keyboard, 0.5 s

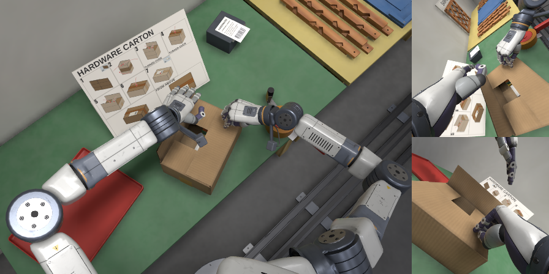R 66 1108 499, -41 90 12, -87 -43 24, 0, tips 14 49 116, 24 48 125, 3 48 124, -13 51 122, -28 53 109. L -76 968 446, -13 99 6, -43 0 -90, 38, tips 54 -88 73, 25 -138 103, 4 -145 109, -16 -139 104, -36 -121 89. Base. Camera 2030, 0 93 38, 100 0 0

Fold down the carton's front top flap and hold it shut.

R> index 1 1 0 middle 0 0 -1 L> a32 f32 w1 i5 e19 l19 x3 thumb 1 -2 -3
